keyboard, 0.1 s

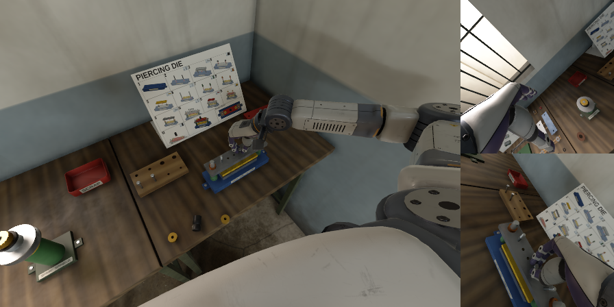R 33 547 426, 3 100 1, -90 2 44, 4, tips 14 36 125, 24 54 125, 6 56 126, -10 43 57, -22 41 53. L -595 134 -3, 0 100 0, 41 0 -91, 96, tips 15 12 123, 21 -106 124, 4 -106 125, -13 -107 122, -28 -104 102. Base. Head -24 53. Camera 1514, 0 80 60, 100 0 0

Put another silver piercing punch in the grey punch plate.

R> z6 thumb 0 -2 0 index 0 2 0 middle 0 3 0
